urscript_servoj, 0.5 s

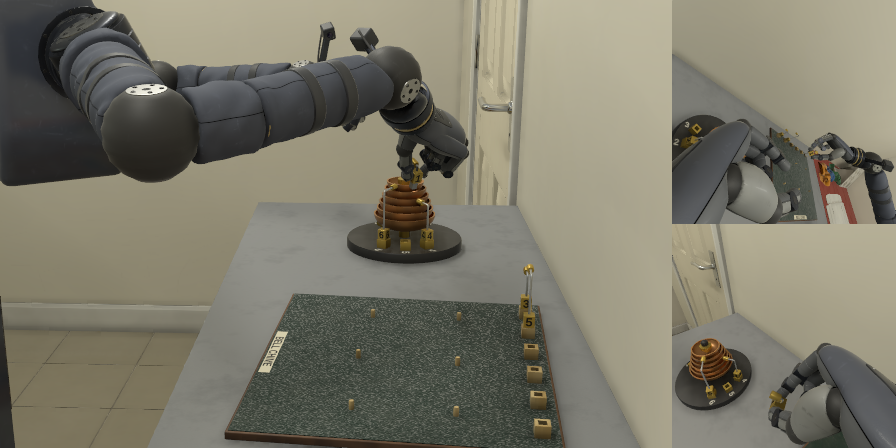R joints 118 102 -114 115 106 -48 20, 449 -380 184, 6 55 -83, 100 -3 5, 2, tips 15 34 124, 16 58 125, 6 45 63, -10 43 55, -22 42 51. L joints 62 31 -67 88 140 -43 32, 505 -66 231, -61 -79 7, -75 60 29, 11, tips 15 -28 124, 15 -65 126, 6 -43 74, -10 -40 67, -21 -39 59. Torso joints 696. Base. Camera -248 -1460 491, 45 85 -29, 88 -47 0
servoj([2.0515, 1.7811, -1.9846, 2.0084, 1.8521, -0.8360, 0.3430]) # right
rq_move(249) # right
set_thumb([0.015, 0.034, 0.124]) # right
set_index([0.016, 0.058, 0.125]) # right
set_middle([0.006, 0.045, 0.063]) # right
set_ring([-0.010, 0.043, 0.055]) # right
set_little([-0.022, 0.042, 0.051]) # right
servoj([1.0904, 0.5479, -1.1766, 1.5396, 2.4413, -0.7517, 0.5622]) # left
rq_move(225) # left
set_thumb([0.015, -0.028, 0.124]) # left
set_index([0.015, -0.065, 0.126]) # left
set_middle([0.006, -0.043, 0.074]) # left
set_ring([-0.010, -0.040, 0.067]) # left
set_little([-0.021, -0.039, 0.059]) # left
set_torso([0.696])
set_base([0.000, 0.000, 0.0000])

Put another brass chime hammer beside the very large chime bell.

servoj([2.0863, 1.5578, -2.0613, 2.0141, 2.2465, -0.6860, 0.1024]) # right
rq_move(255) # right
set_thumb([0.017, 0.048, 0.120]) # right
set_index([0.018, 0.045, 0.121]) # right
set_ring([-0.010, 0.044, 0.055]) # right
servoj([1.0407, 0.0860, -1.0839, 0.8816, 2.5117, -1.1714, 0.6477]) # left
rq_move(224) # left
set_thumb([0.015, -0.029, 0.124]) # left
set_index([0.015, -0.065, 0.125]) # left
set_middle([0.006, -0.044, 0.074]) # left
set_ring([-0.010, -0.040, 0.066]) # left
set_base([0.000, 0.000, -0.0001])
